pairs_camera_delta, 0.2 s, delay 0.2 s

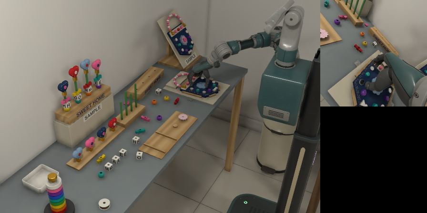R 201 -118 2066, 0 82 57, -98 -11 16, 59, tips 15 10 125, 24 85 126, 6 83 125, -10 41 66, -21 39 60. Base. Camera 1155, 0 -82 -57

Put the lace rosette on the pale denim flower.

position x=-39 y=+54 z=-79 rotation rx=+0.1 ry=+1.9 rz=+1.2 grip=-8 thumb thumb_x=+0 thumb_y=+7 thumb_z=-1 index index_x=+0 index_y=-3 index_z=-1 middle middle_x=+0 middle_y=-5 middle_z=-1 ring ring_x=+0 ring_y=+0 ring_z=-2 little little_x=+0 little_y=+0 little_z=-2 | base forward=+0 left=+0 turn_left=+0.0
